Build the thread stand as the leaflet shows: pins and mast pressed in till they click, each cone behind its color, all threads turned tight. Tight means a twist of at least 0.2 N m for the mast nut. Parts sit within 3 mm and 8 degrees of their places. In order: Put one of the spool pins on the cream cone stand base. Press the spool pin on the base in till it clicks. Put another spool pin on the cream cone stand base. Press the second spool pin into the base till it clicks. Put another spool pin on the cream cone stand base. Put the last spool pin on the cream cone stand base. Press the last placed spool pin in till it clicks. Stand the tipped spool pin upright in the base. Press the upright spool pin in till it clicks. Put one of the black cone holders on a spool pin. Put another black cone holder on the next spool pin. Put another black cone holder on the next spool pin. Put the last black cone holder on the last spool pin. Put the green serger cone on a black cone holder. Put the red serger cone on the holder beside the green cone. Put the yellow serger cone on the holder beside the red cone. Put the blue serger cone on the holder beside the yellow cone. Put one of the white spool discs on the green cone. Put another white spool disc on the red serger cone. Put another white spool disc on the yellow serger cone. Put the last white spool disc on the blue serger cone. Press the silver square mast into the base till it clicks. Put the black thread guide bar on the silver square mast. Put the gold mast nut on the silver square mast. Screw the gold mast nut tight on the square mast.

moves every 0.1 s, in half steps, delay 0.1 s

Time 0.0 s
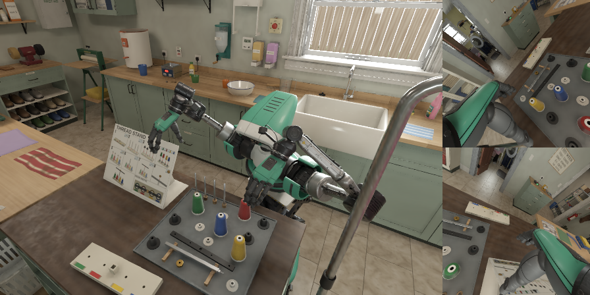C532 R448626453500600500423500436096t515488623i521606624m504606625r487607622l472604602e466625539 L534636400499600500577501564096t515512623i521394624m504394625r487393622l472396602e617639391

hold
R500486500
R500466500
R502452501
R503452499
R502466501
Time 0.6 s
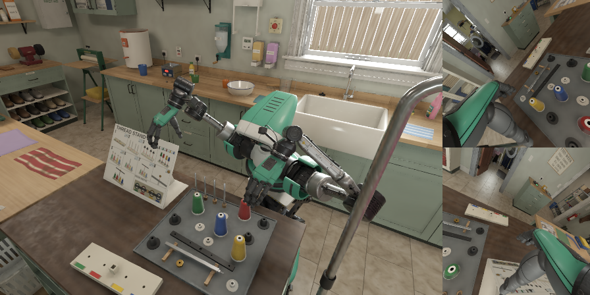C532 R448619453500600500423500436096t515488623i521606624m504606625r487607622l472604602e468623537 L534636400499600500577501564096t515512623i521394624m504394625r487393622l472396602e617639391

R500484500
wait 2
L502498501
Rm500498500 L502498501
Ri498500500m500481499r500489501l500498501
Ri496500500m500456485r500458494l502476507
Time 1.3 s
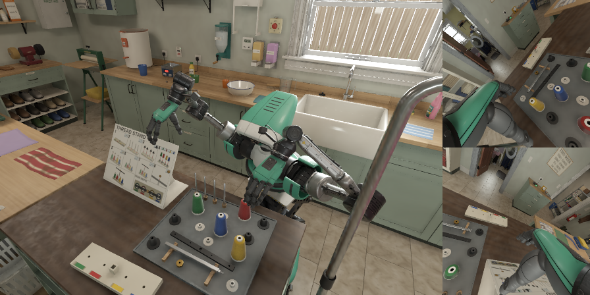C532 R448616453500600500423500436096t515488623i521606624m504606625r487607622l472604602e470621535 L534636400499600500577501564096t515512623i521394624m504394625r487393622l472396602e617639391

Ri495500500m502445462r502437467l506446496
Rm502459456r503449447l507439468
Ri498500500m502482469r502477457l505461455
Rl501489465
Rm500499494r500500496l500500486
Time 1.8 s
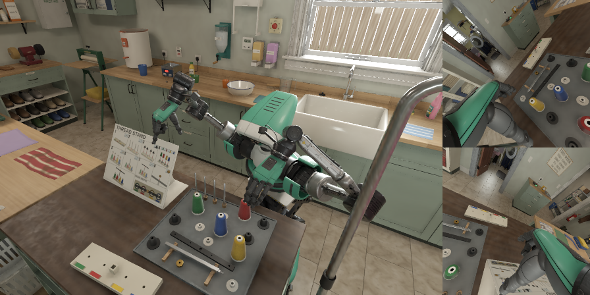C532 R448616453500600500423500436071t515488623i516604624m506544581r490539574l479538577e470621535 L534636400499600500577501564096t515512623i521394624m504394625r487393622l472396602e617639391

Rm500500495r500500498l501500496
R502488501r500500498l501500498
R502470501m500500499r500500498l501500498
R502448501r500500498
R501430498r500500498l500500499
